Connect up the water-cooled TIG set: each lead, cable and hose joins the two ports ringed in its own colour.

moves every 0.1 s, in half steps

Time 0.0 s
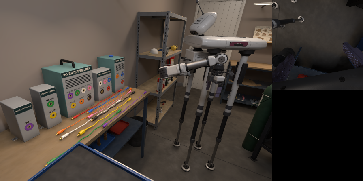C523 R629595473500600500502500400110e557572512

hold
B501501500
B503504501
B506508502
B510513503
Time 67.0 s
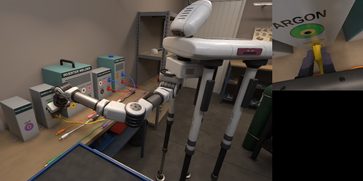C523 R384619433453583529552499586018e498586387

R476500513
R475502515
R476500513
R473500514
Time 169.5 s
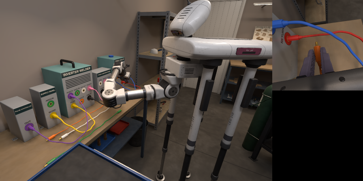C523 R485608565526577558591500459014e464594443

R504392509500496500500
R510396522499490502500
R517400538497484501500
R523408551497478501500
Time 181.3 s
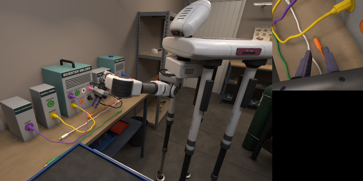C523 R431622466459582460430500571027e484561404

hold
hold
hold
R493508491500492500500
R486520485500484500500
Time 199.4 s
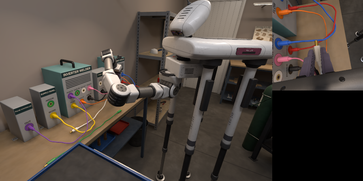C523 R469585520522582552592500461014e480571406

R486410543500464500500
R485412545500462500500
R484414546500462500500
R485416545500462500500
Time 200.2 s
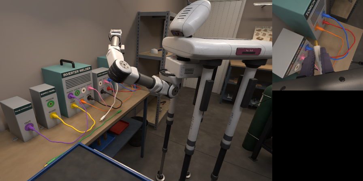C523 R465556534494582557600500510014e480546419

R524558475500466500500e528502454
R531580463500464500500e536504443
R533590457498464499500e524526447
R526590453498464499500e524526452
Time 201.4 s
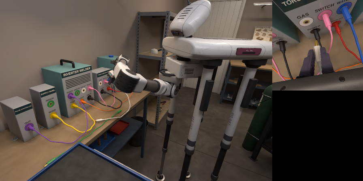C523 R453597513454582535561500580014e489552402

R431526531500472500500e455494560
R453516521499482502500e473494542
R478506510499492502500
R492500505
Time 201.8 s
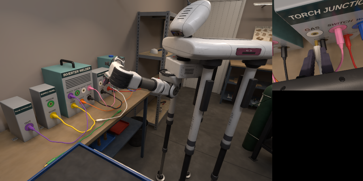C523 R442601518450582527548500588014e482551411

R499498502
hold
hold
hold
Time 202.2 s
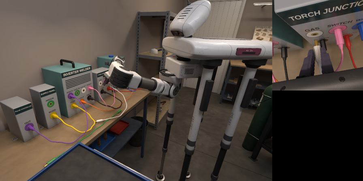C523 R442601518450582527548500588014e482551411

hold
R491500504
R483498509
R482498510
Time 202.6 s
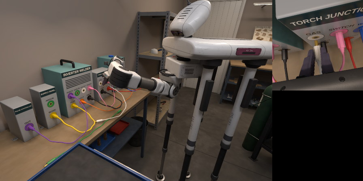C523 R440601519450582527548500588014e481552412

R485500510
R486500508
R490500506
R492500505
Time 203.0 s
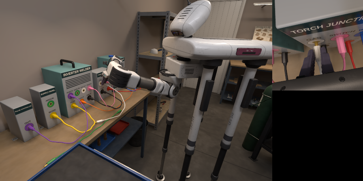C523 R438600520450582527548500588014e480552414

R493500503
hold
hold
R488500505
R482500510
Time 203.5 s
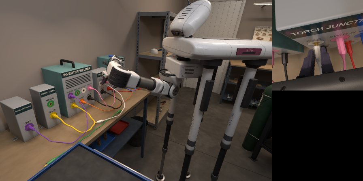C523 R437600521450582527548500588014e480552414

R479500511
R477500512
R470502515
R467502516
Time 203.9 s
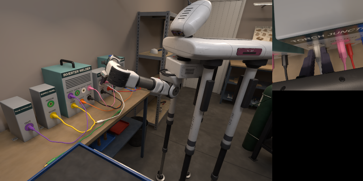C523 R436600522452584526548500587014e479552416

hold
hold
R474500512505498508500
R477500512
R488500505
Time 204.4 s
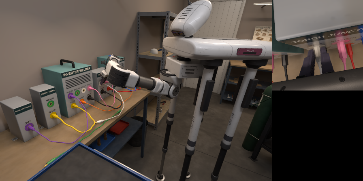C523 R436600522452584526548501588014e478552417

R499500497
R502500497
hold
hold
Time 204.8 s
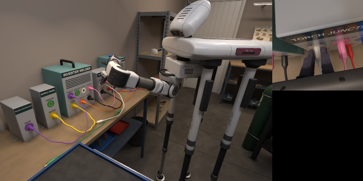C523 R436600522450582528548500588014e479552415

R503500499500500500510
hold
hold
hold
hold
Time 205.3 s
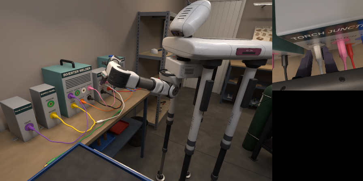C523 R436601522450582528548500588024e479552415

hold
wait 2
R505486496
R511470490500498500500e502506492
R516456472500492500500e506512482
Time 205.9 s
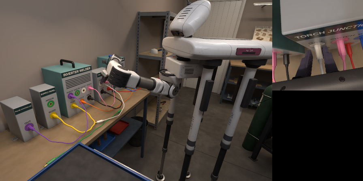C523 R437597520450582527548500588024e480552414

R520450451500484500500e520498470
R520456423500474500500e540482456
R519468405500468500500
R519480397500464500500
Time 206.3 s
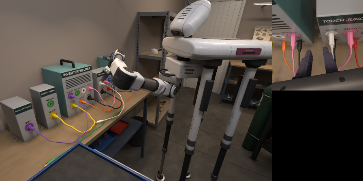C523 R441589508446582520535500594024e487550405

R518490395498464499500
R518500395498464499500
R520508396498464499500
R519522402500464500500
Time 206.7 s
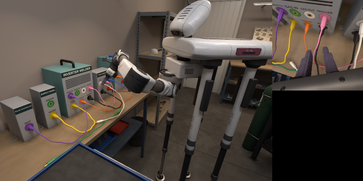C523 R445588483443582504506500600024e501549393

R516536410500464500500
R515554420498464499500
R514568429498464499500e525518478
R512580437500464500500
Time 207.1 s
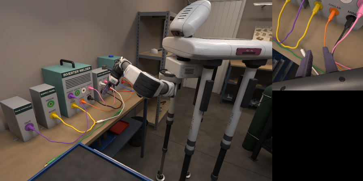C523 R449598466444582488480500598024e510552385

R511586439500464500500
R511586442498466499500
R511580446498468499500
R510562459500474500500
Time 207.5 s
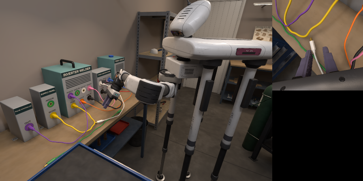C523 R451617453449582475456500590024e511557383

R506540474500484500500
R503518488500492500500
hold
hold
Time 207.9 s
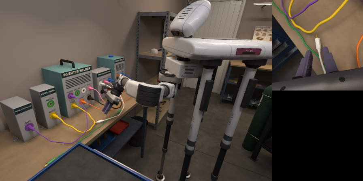C523 R452622449451582471449500586024e512559382

hold
R500500500
R497506498
R488516493500502500500
R478526487500504500500
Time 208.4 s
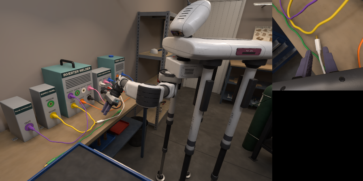C523 R450624448450582471450500586024e511560382

R468538479500506500500
R469544482
R478542487500502500500
R488534493500502500500
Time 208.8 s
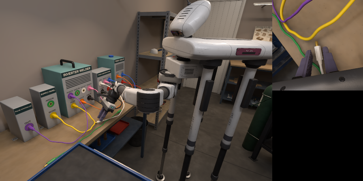C523 R444633445450582472452500588024e512565380

R497526498
R500518500
hold
hold
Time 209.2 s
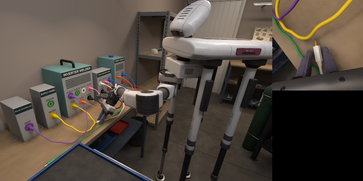C523 R444636445450582473452500588024e511567380

hold
R500500500500500500476
hold
hold
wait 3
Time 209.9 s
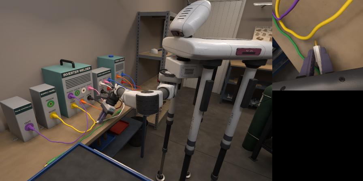C523 R444636445450582473452500588014e511567380

hold
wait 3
R509484505
R517464510500502500500
R516440516500510500500
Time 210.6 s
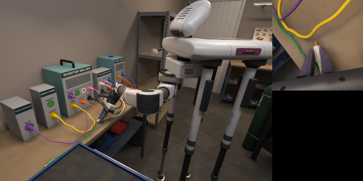C523 R446632446449582473453500588014e512565380

R509422520500520500500
R503414523500530500500
R501418526500536500500
R500428531500538500500
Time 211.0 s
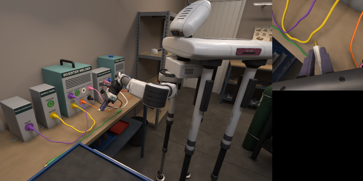C523 R447617450446582481468500595014e519558379

R502440532500536500500
R504464521500524500500
hold
hold
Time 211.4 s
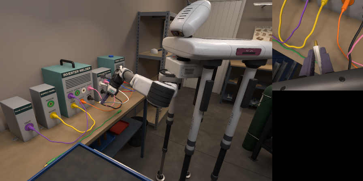C523 R448607455443582493489501599014e523556378

hold
R500500500
R497498505500502500500
R487496525500516500500
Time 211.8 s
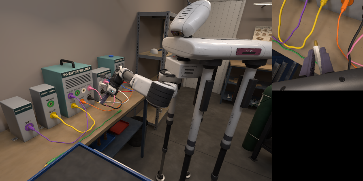C523 R447607456443582494490501600014e522557378

R475492546500530500500
R458488554502538501500
R445486553502540501500
R437486551502538501500
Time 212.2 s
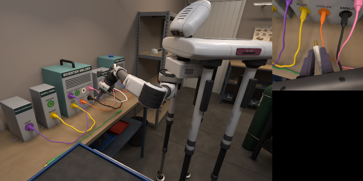C523 R438604467444582510518500598014e515559380

R434486552500538500500
R434486552500540500500
R437486551502538501500
R448488541502532501500
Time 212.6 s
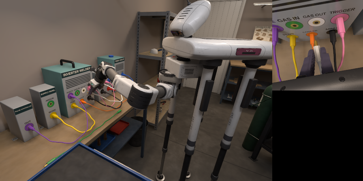C523 R426602477448582524542500591014e504563385

R463490531500524500500
R480494518
hold
hold
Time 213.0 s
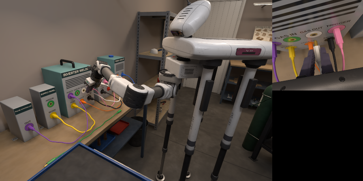C523 R420601481451582529551500586014e499564388

hold
hold
R491500504
R483500509
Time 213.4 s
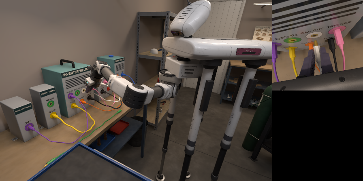C523 R419601482451582529551500586014e498564389

R482500510
R485500510
R486500508
R487500506
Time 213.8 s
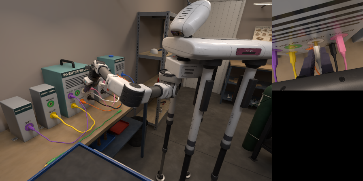C523 R416601484451582529551500586014e495564391

hold
hold
hold
hold
R491500504
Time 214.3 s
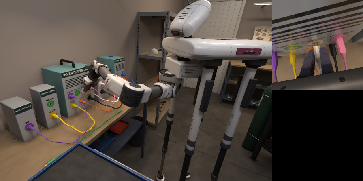C523 R416601484451582529551500586014e495564392

R486500508
R482500510
R477500512
R473502514
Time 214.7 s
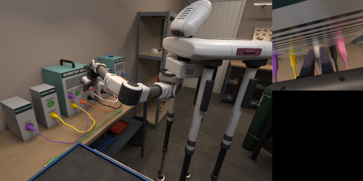C523 R414601485452583528551500586014e493564393

R475500515502500504500
R473500514
hold
hold
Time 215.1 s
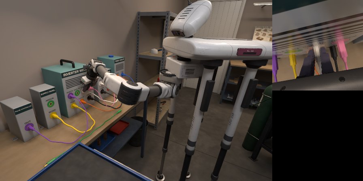C523 R414601485454584527551500586014e492563394

hold
R490498506
R501498498
R504500498
hold
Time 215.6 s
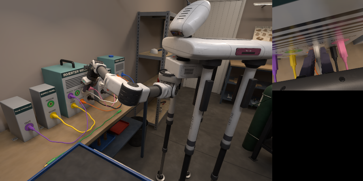C523 R414601485452583528551500586014e493564393

hold
hold
R503498499500502500510
hold
R503498499500500500500
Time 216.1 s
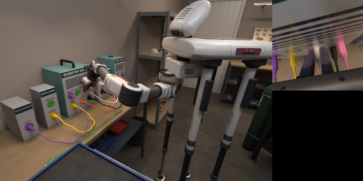C523 R414601485451582529552500586014e494564393

hold
hold
hold
hold
hold
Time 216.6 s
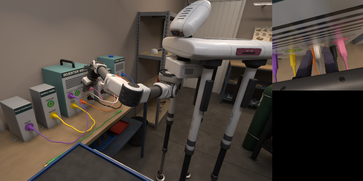C523 R414601485451582529551500586024e494564392

R507484497
R513468489500498500503
R525458466500490500500
R533456441500480500500
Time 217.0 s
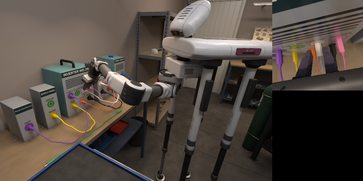C523 R417595482450582528549500587024e497561391

R538462416500470500500
R541472403500464500500
R541476399500462500500
R541476399500462500500
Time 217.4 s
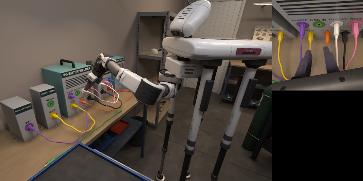C523 R424589465445582517529500596027e513556382

R540480398498462499500
R536484400498462499500
R526498406500462500500
R513516412500462500500
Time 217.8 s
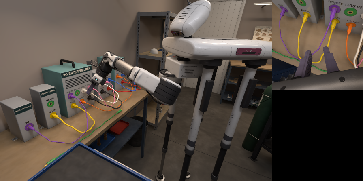C523 R433585441442582499498500600027e529553377

R497538419499462497500
R482556424499462497500
R472570430500462500500
R465578433499462502500
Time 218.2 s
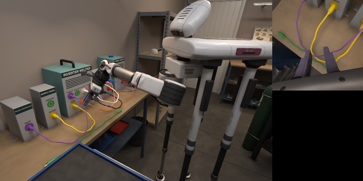C523 R430596424445582483470500595027e532555376

R463580434498462499500
R462578431498462499500
R465570426500462500500
R466558420500462500500
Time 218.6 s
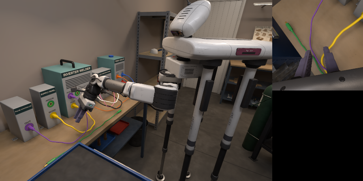C523 R422612409453582468445500583027e525560376

R467544411500462500500
R468534404499462502500
R470524398499462502500
R472518402500464500500
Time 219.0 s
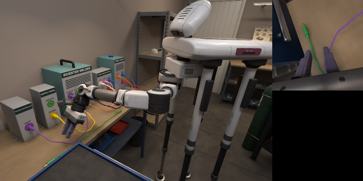C523 R416620391461582458426500567027e520564377

R479512422500472500500
R486508450498482499500
R494502475
R498500492499498502500
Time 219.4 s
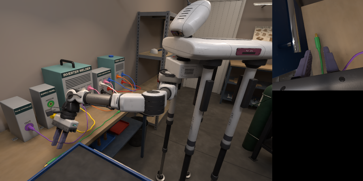C523 R412622376471582451415501552027e516566378

hold
hold
hold
hold
R495508492
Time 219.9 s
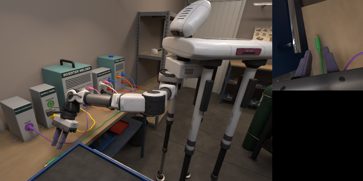C523 R412622376470582451415500552027e516566378

R489520484
R481534473
R479540464
R485540470
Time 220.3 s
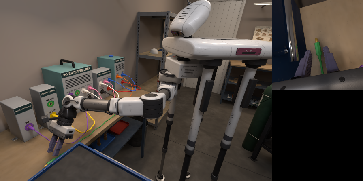C523 R408628371470582451415500552027e514570378

R491538483
R495530492
R498522499
R500512500
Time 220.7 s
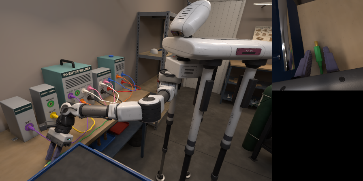C523 R407635369470582451415500552027e513574378

hold
R500500500
hold
R500500500500500500473
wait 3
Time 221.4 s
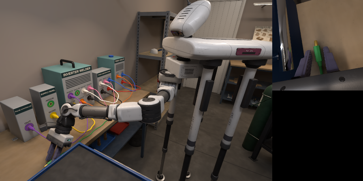C523 R407636369470582451415500552027e513574378

hold
hold
hold
hold
R500482500
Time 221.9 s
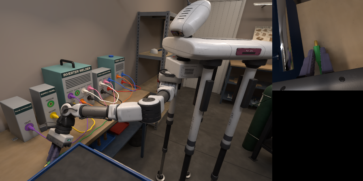C523 R407636369470582451415500552014e513574378

R496462502500502500500
R485436510500506500500
R472418520500510500500
R462408529500516500500
